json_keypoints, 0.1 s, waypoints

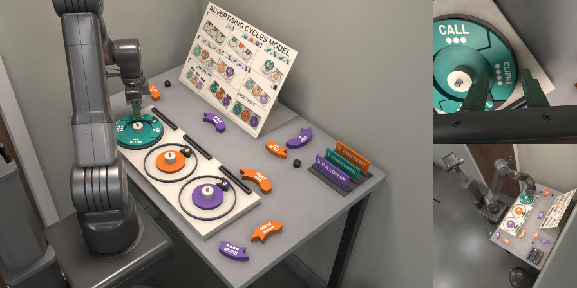R 355 331 60, 1 0 -100, 55 84 1, 42. Base. Camera -210 -767 1040, 46 57 -68, 77 -63 0
{"arm": {"points": [354.4, 330.8, 179.9, 338.5, 305.1, 59.8, 372.1, 356.8, 60.1]}, "base": [0.0, 0.0, 0.000]}

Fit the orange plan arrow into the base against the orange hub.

{"arm": {"points": [401.2, 372.6, 194.9, 375.7, 352.7, 74.8, 428.4, 391.9, 75.1]}, "base": [0.3, -0.2, 0.000]}
